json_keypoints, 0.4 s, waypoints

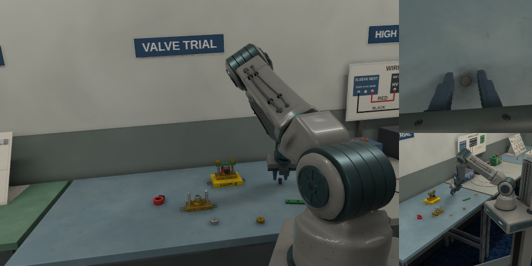R 262 -602 33, 18 -53 -83, -95 -32 0, 31. Base. Camera 74 470 489, 44 -87 -24, -90 -44 -6
{"arm": {"points": [240.9, -538.0, 132.8, 286.7, -593.6, 33.4, 237.9, -609.9, 33.4]}, "base": [0.0, 0.0, 0.000]}

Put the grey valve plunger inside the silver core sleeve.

{"arm": {"points": [241.3, -538.9, 133.8, 275.3, -597.2, 33.6, 249.3, -606.1, 33.7]}}
